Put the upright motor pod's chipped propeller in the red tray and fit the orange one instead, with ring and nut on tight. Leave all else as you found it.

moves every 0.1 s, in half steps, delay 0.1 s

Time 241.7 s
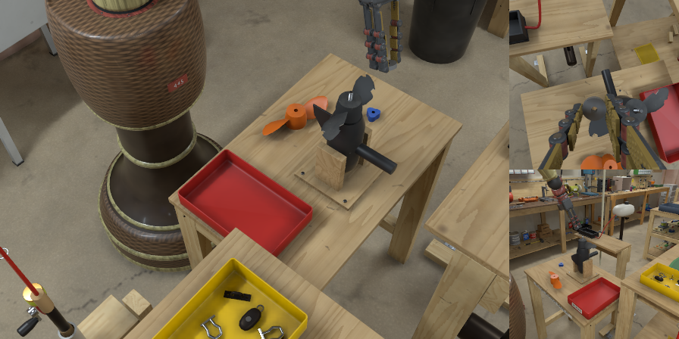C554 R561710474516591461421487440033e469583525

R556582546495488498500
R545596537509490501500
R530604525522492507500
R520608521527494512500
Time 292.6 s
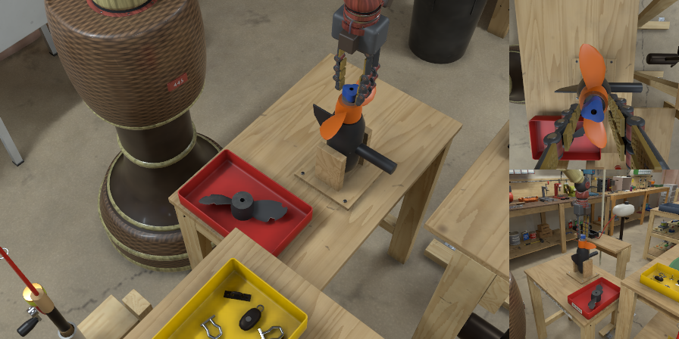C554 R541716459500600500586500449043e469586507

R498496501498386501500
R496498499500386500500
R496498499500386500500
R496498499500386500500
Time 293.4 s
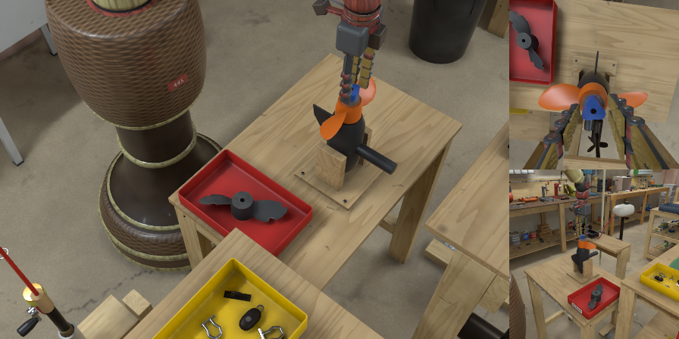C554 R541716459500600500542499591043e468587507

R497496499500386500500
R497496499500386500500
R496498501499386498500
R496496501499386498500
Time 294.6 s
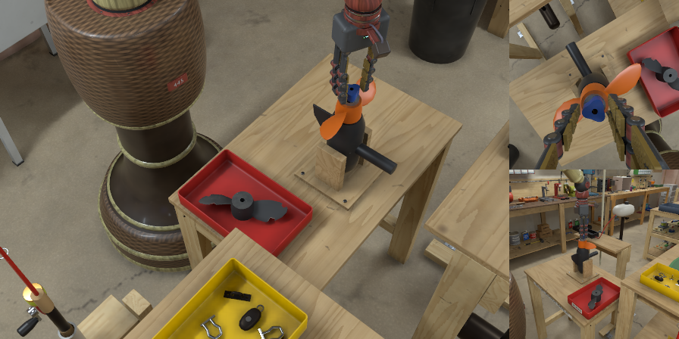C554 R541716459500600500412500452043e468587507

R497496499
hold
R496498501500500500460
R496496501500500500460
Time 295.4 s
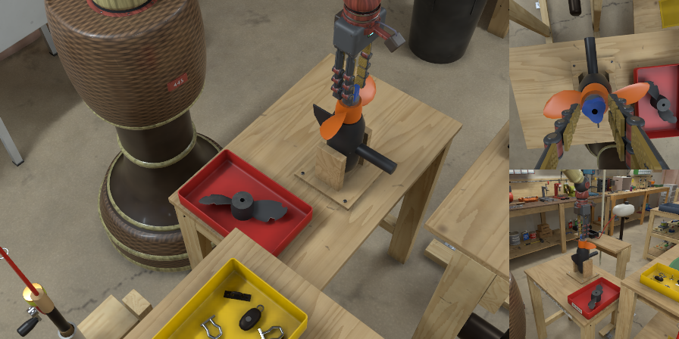C554 R541716459500600500431500428041e468587507

hold
hold
hold
hold
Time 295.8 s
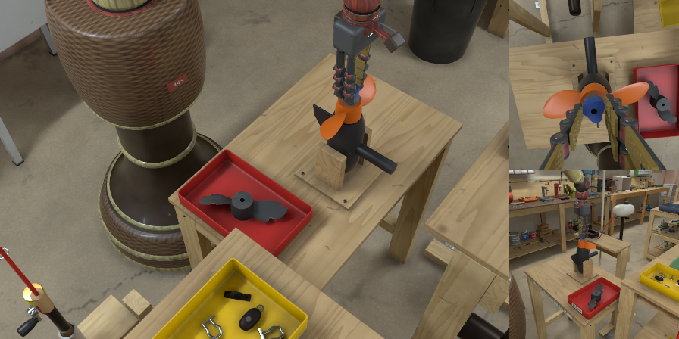C554 R541716459500600500431500428031e468587507

hold
hold
R498496501500548500500
R498496501500594500500
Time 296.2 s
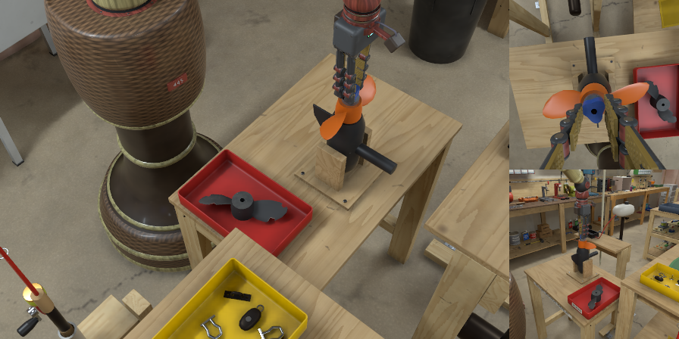C554 R541716459500600500431500428031e468587507

R498496501502614499500
R498496501502614499500
R498496501502614499500
R498496501502614499500
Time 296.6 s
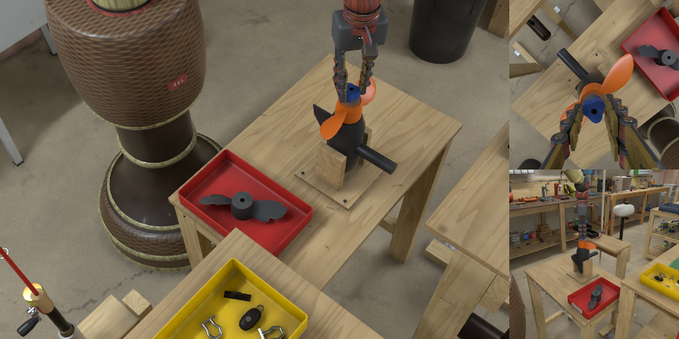C554 R541716459500600500400500494031e468587507

R498496501502614499500
R498496501502614499500
R498496501502616499500
R498496501502616499500
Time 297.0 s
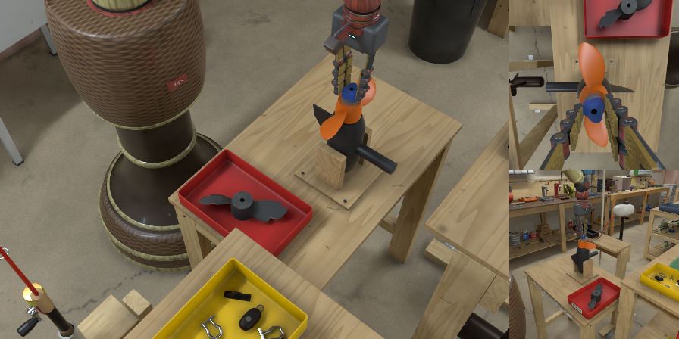C554 R541717459500600500428500570031e468587507

R498496501502614499500
R498496501502614499500
R498496501502614499500
R498496501501614497500
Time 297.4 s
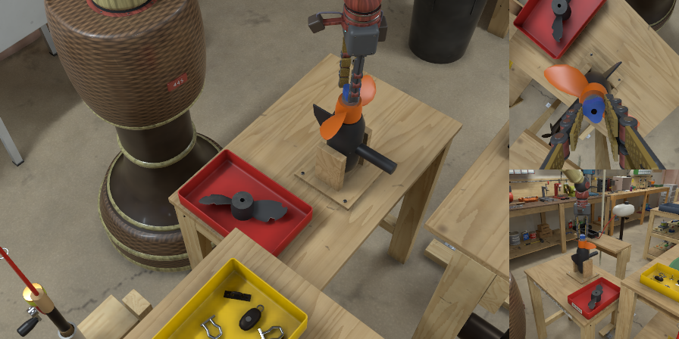C554 R541717459499600500504500600031e469587507

R498496501501614497500
R498496501502614499500
R498496501502614499500
R498496501501614497500
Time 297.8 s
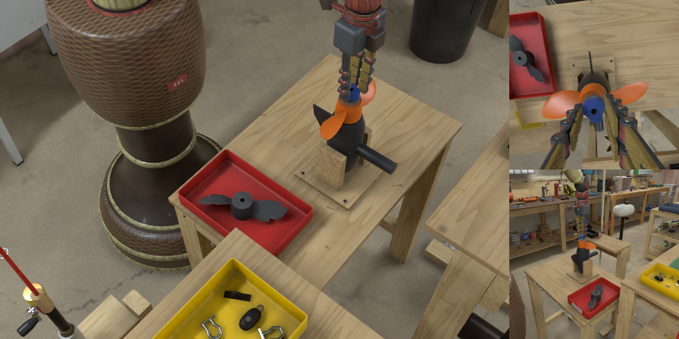C554 R541717459499600500577501564031e469587507

R498496501501614497500
R498496501501614497500
R498496501501616497500
R498496501499616498500
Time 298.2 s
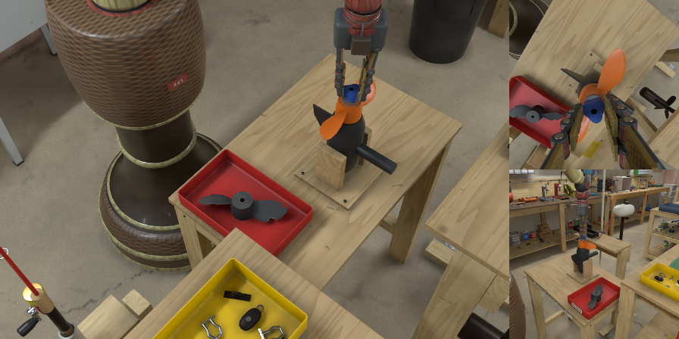C554 R541717459499600500600501496031e469588507

R498496501499614498500
R498496501501614497500
R498496501499614498500
R498496501499614498500
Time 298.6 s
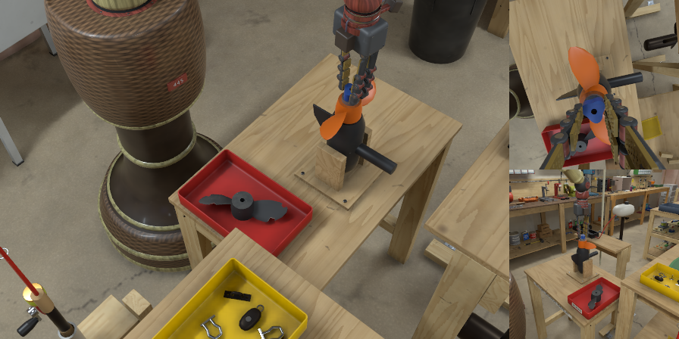C554 R541717459499600500556501417031e469588507

R498496501499614498500
R498496501499608498512
R498496501499568498500
R498496501499526498500
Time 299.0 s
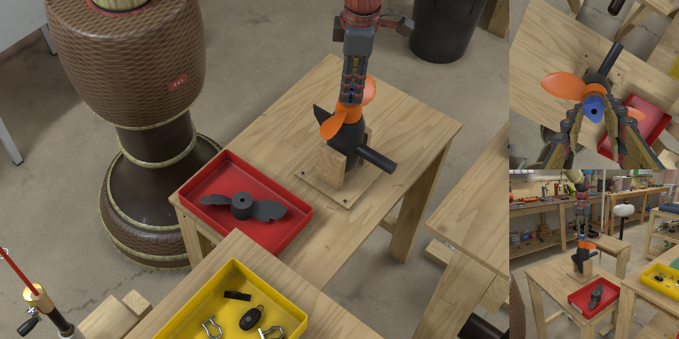C554 R541717459500600500477500403031e468588507

hold
hold
hold
hold
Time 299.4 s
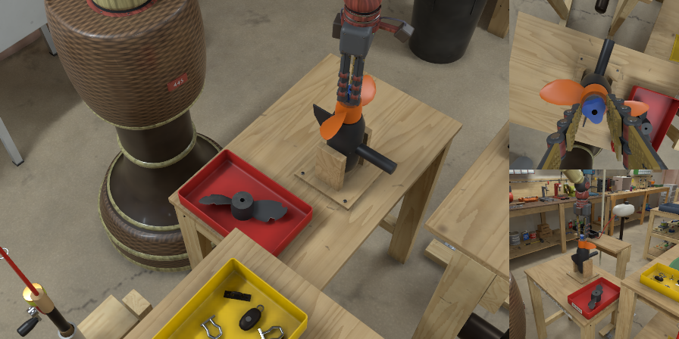C554 R541717459500600500466500406041e468588507

hold
R496496499500492500500
R498496501500454500500
R498498501500412500500
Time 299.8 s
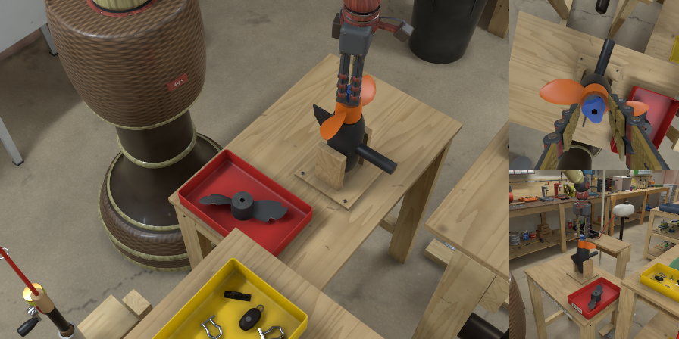C554 R541717459500600500468500405043e468587507

R496498501500390500500
R496496499500386500500
R497494499500386500500
R497496499500386500500
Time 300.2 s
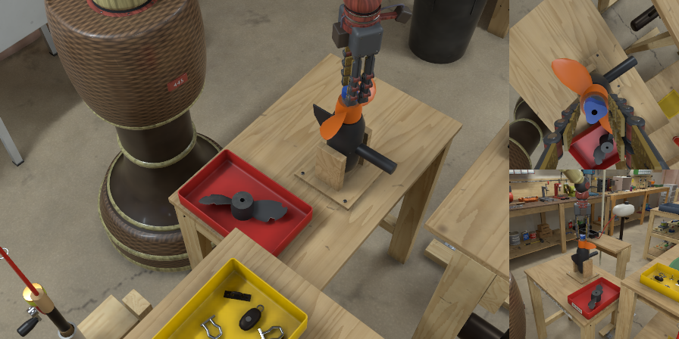C554 R541717459500600500539500408043e468588507

R496498501499386498500
R496498501499386498500
R496496501498386501500
R497496499498386501500
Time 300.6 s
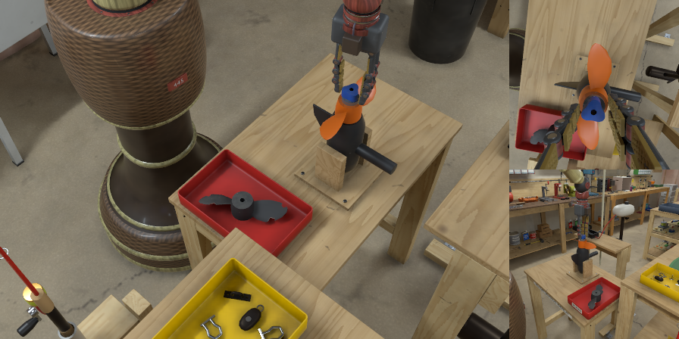C554 R541717459500600500594500467043e468588507

R497496499500386500500
R496496499500386500500
R496496501500386500500
R496498501500386500500
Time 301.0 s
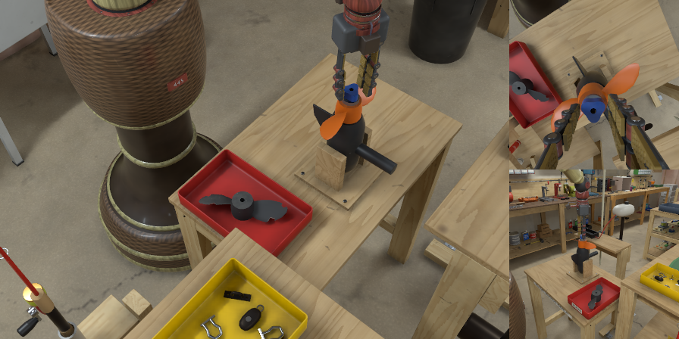C554 R541717459500600500588500548043e468588507

R496498501500386500500
R496498501500386500500
R498496501499386498500
R497496499499386498500
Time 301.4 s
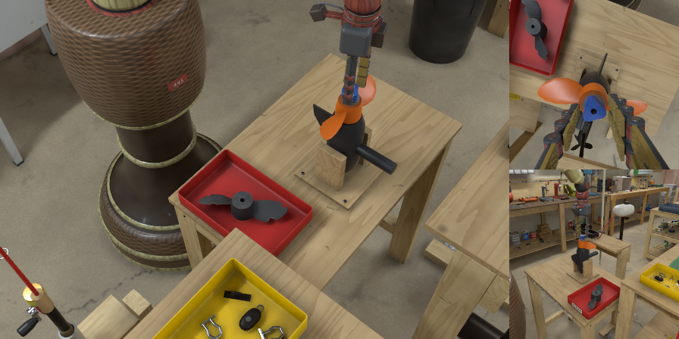C554 R541717459500600500523500597043e468588507

R496496499498386501500
R496496499498386501500
R496496501500386500500
R498496501500386500500
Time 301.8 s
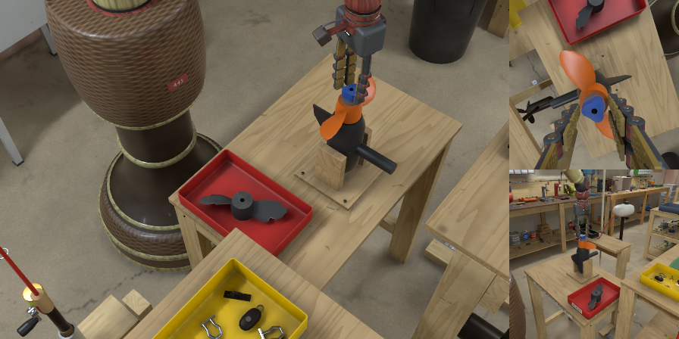C554 R541717459500600500443500582043e468588507

R498498501499386498500
R496498501499386498500
R496496499500386500500
R497494499500386500500
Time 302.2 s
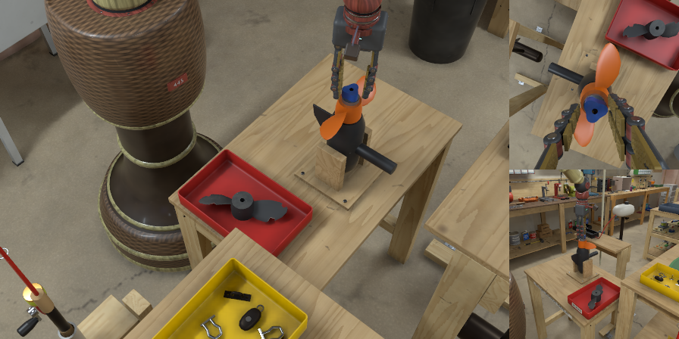C554 R541717459500600500401500513043e468588507

R498496501499386498500
R496498501499392498500
R496496501498432501500
R496496499500474500500
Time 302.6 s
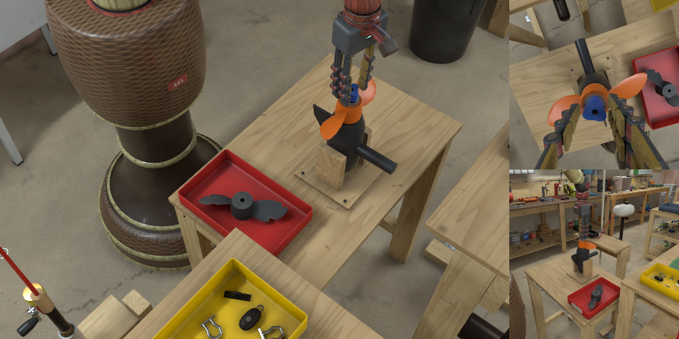C554 R541717459500600500423500436043e468588507

R498496501
R497496499500502500460
R497496499500502500460
R496496501500500500460
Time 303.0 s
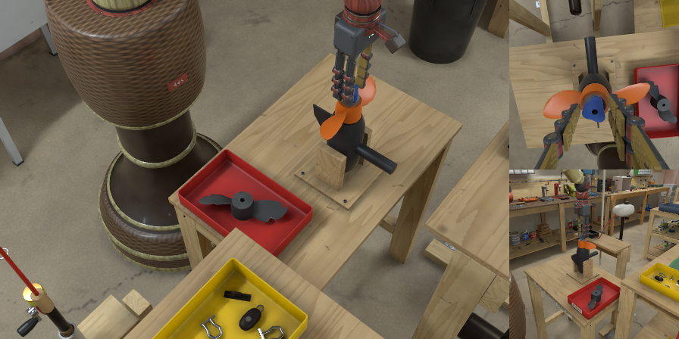C554 R541717459500600500431500428043e468588507

hold
hold
R496496501499500498460
Re512500492
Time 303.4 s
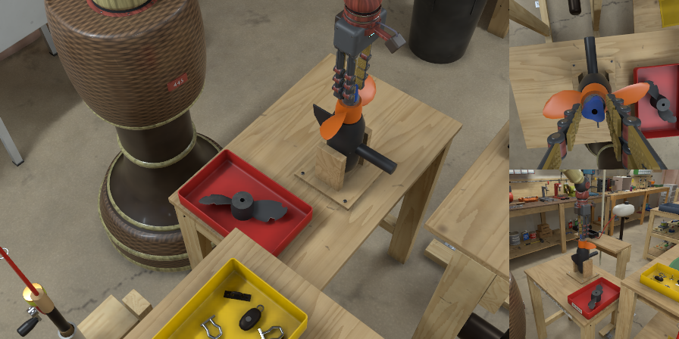C554 R541717459500600500431500428033e468588507

hold
hold
hold
hold
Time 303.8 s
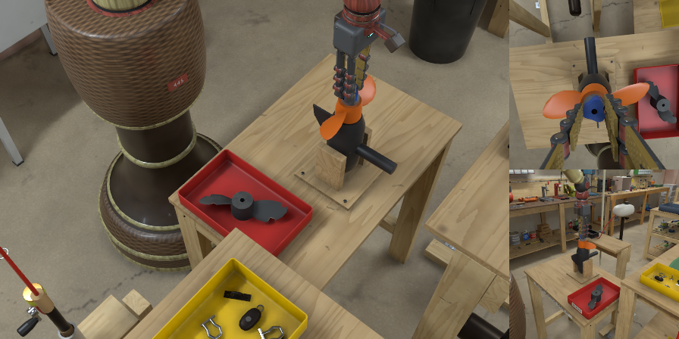C554 R541717459500600500431500427031e468587507

hold
R498496501500548500500
R498496501502594499500
R498498501502612499500
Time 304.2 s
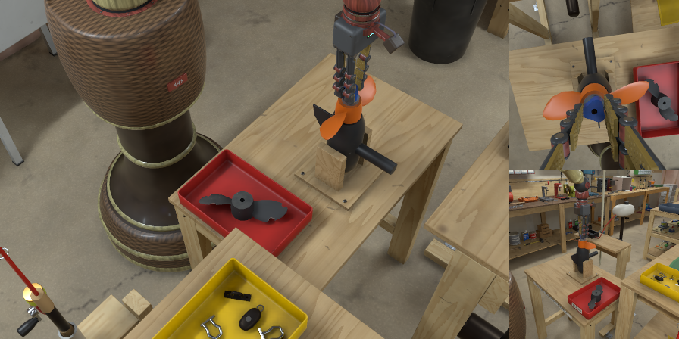C554 R541717459500600500423500437030e468587507

R498498501502614499500
R498498501502614499500
R498498501502614499500
R498498501502614499500
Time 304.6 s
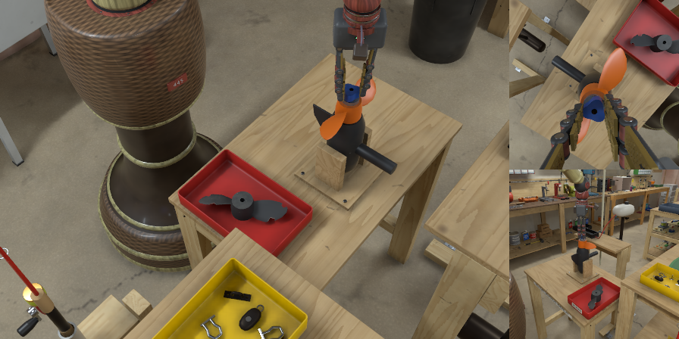C554 R541717459500600500401500514030e468588507

R498498501502614499500
R498498501502614499500
R498498501502616499500
R498498501501616497500
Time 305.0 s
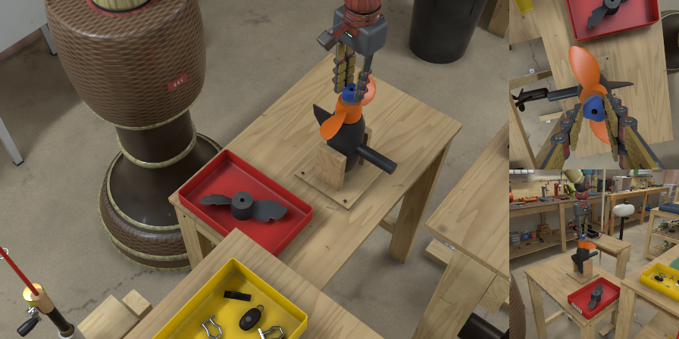C554 R541717459499600500444500583030e468588507

R498498501501614497500
R498498501501614497500
R498498501501614497500
R498498501501614497500
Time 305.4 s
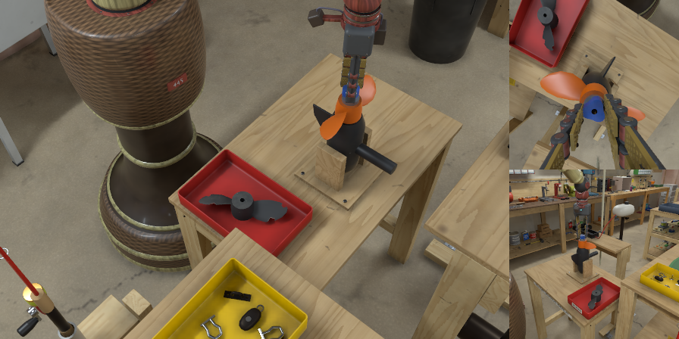C554 R541717459499600500524501597030e468588507

R498498501501614497500
R498498501501614497500
R500498500501614497500
R500498500501616497500
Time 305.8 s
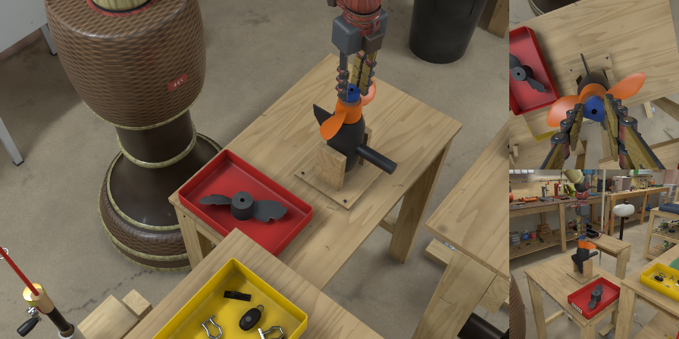C554 R541717459499600500588501547030e468588507

R500498500501616497500
R498498501501614497500
R498498501499614498500
R498498501499614498500
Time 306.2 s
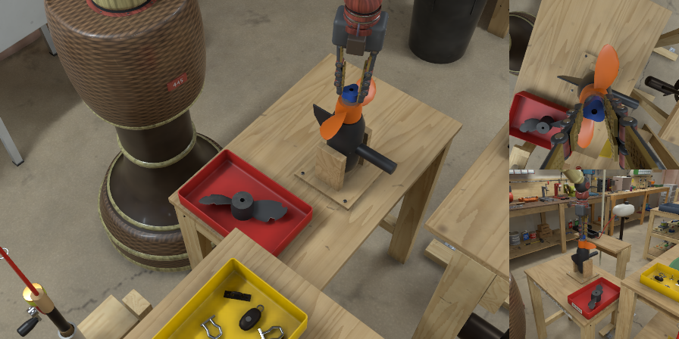C554 R541717459499600500594501466030e469588507

R498498501499614498500
R498498501499614498500
R498498501499614498500
R498498501499614498500
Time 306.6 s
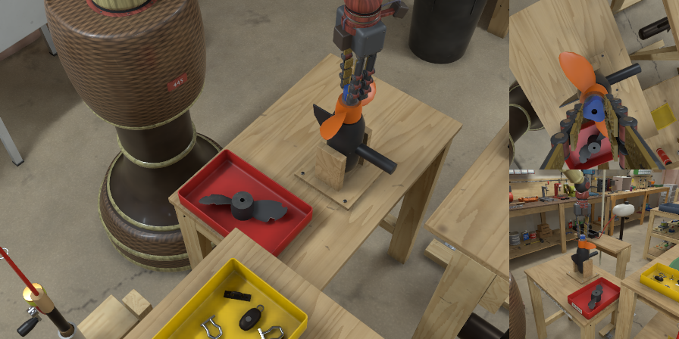C554 R541717459499600500538501407030e469588507

R498498501499608498512
R498498501499568498500
R498498501499526498500
hold
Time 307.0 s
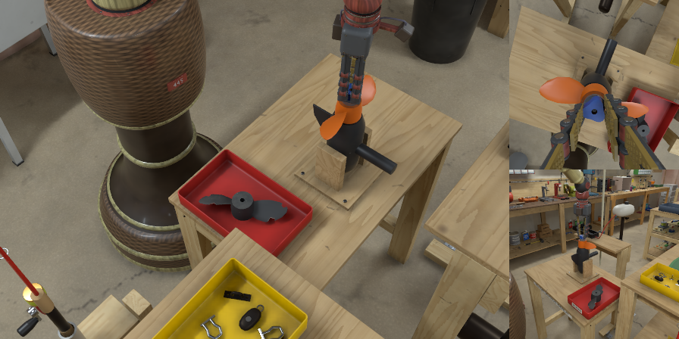C554 R541717459500600500469500405030e468588507

hold
hold
hold
hold
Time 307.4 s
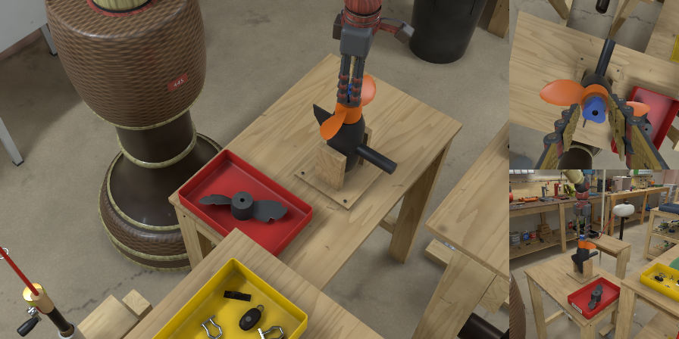C554 R542717459500600500467500406043e468588507

R496496499500492500500
R497496499500454500500
R497496499500412500500
R496496501500390500500
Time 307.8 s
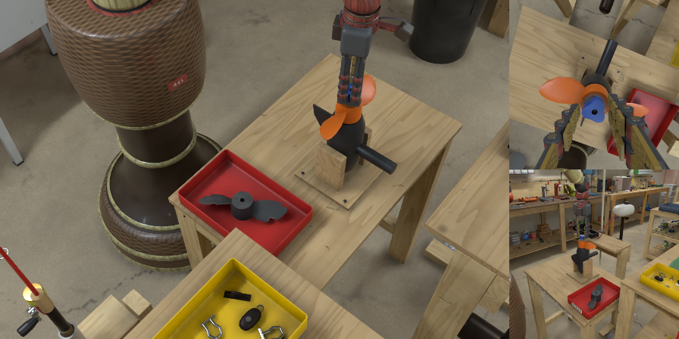C554 R541717459500600500480500402042e468588507

R496496501500386500500
R496496501499386498500
R496496499499386498500
R496496499498386501500
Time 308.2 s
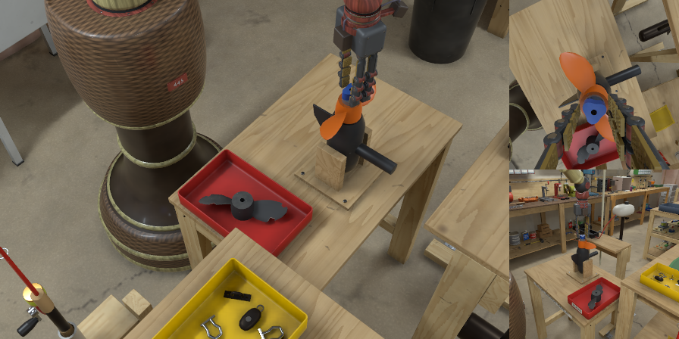C554 R541717459500600500558500418042e468588507

R497496499498386501500
R498498501500386500500
R498498501500386500500
R496496499500386500500
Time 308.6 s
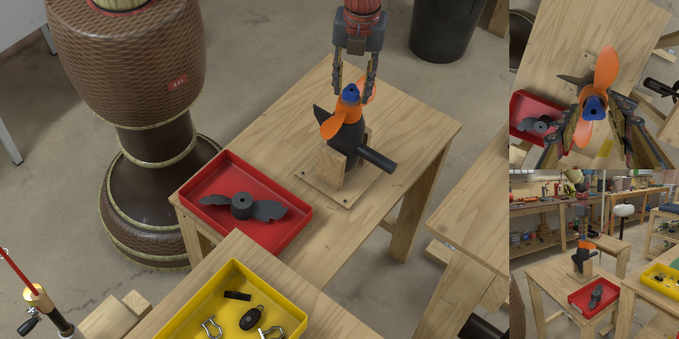C554 R541717459500600500599500488042e468588507

R496496501500386500500
R496496501499386498500
R498496501499386498500
R497496499500386500500
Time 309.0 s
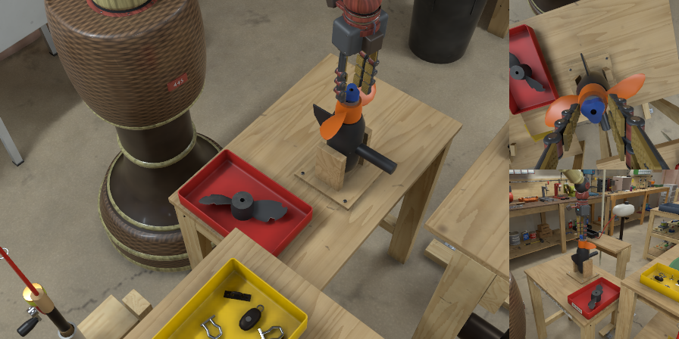C554 R541717459500600500575500566042e468588507

R497496499498386501500
R497496499498386501500
R496496501500386500500
R496496501500386500500
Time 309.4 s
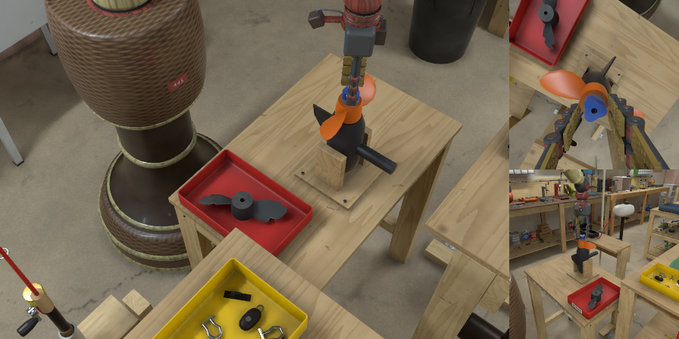C554 R541717459500600500512500599042e468588507

R496496501499386498500
R498496501499386498500
R496498499500386500500
R497498499498386501500
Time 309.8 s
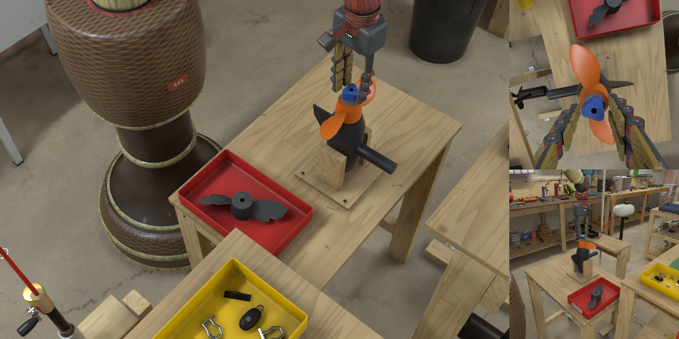C554 R541717459500600500427500568042e468588507

R498496501500386500500
R496496501499386498500
R496496499499386498500
R496496499500386500500
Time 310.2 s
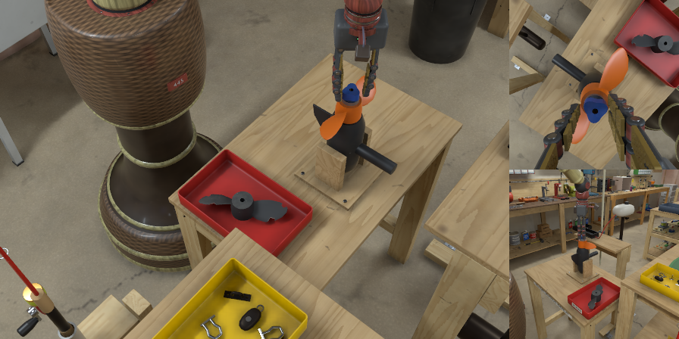C554 R541717459500600500400500491042e468588507

R498496501500394500500
R498498501500432500500
Re510496492
R496496501499496498500
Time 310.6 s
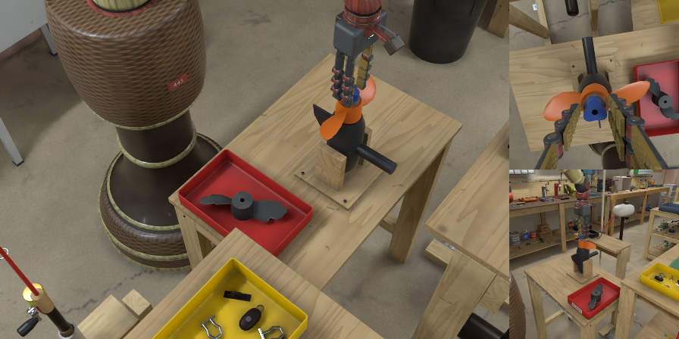C554 R541717459500600500430500429042e468589507

R496496501499500498460
R496496499500500500460
R497496499500500500460
hold
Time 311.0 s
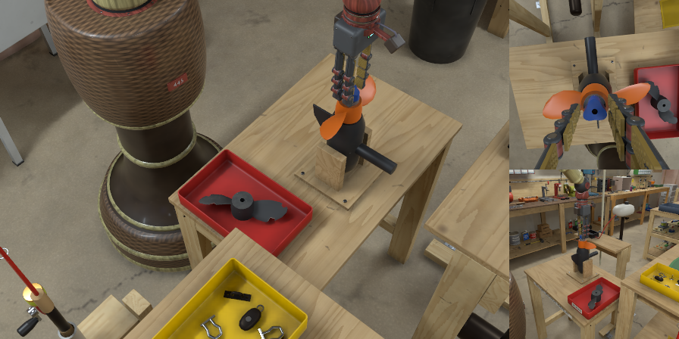C554 R541717459500600500431500427043e468588507

R498496501500500500460
R496496501
hold
hold
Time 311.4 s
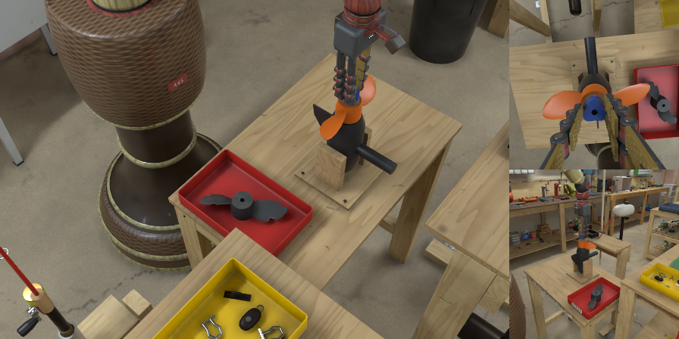C554 R541717459500600500431500427031e468588507

hold
hold
hold
hold
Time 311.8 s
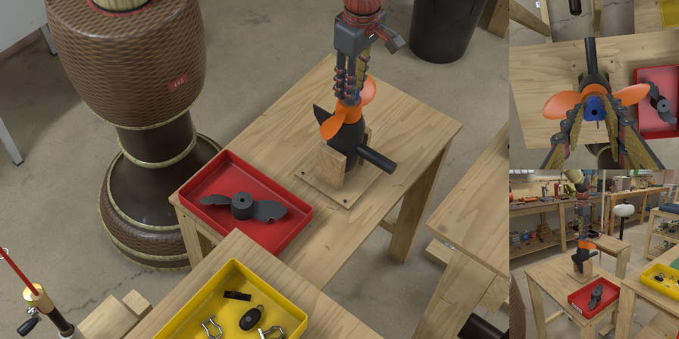C554 R541717459500600500431500427030e468588507

R496496501500548500500
R496496501500594500500
R496496501500614500500
R496496501500614500500
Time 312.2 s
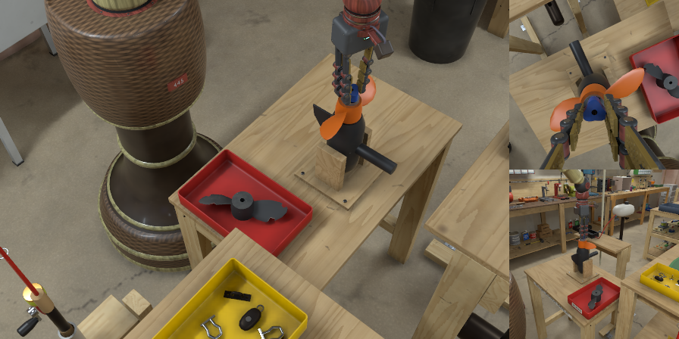C554 R541717459500600500407500462030e468588507

R496496501502616499500
R497496503502616499500
R499496503502616499500
R499496503502616499500
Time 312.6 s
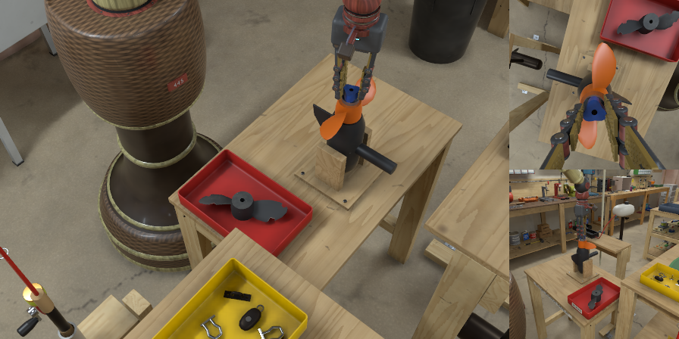C554 R541717459500600499410500544030e468588507

R499496503502616499500
R499496503502614499500
R499496503502614499500
R501496502502616499500
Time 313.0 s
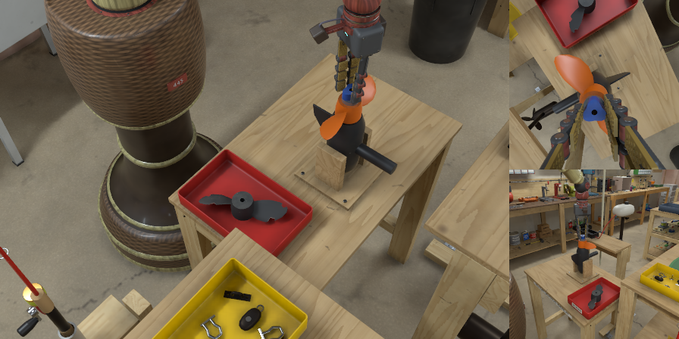C554 R541717459499600499472500596030e468588507

R501496502501616497500
R501496502501616497500
R500496500501616497500
R500496500501616497500
